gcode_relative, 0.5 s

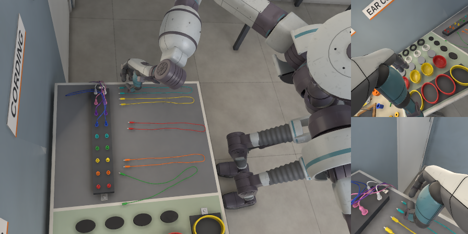R 730 -230 24, 41 11 -91, 26 -97 0, 2, tips 24 42 133, 27 75 136, 9 54 93. L 435 518 253, 0 0 -100, -100 0 0, 119, tips 21 14 152, 30 -130 154, 6 -130 154. Base. Camera 805 437 1068, -22 -44 -87, -98 11 19

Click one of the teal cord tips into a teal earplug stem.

T1 G91 G1 X8.1 Y0.9 Z-21.7 A0.0 B0.0 C0.0 S0.6
T1 M100 (thumb) -0.1 1.9 0.0
T1 M100 (index) 0.0 -1.9 0.1
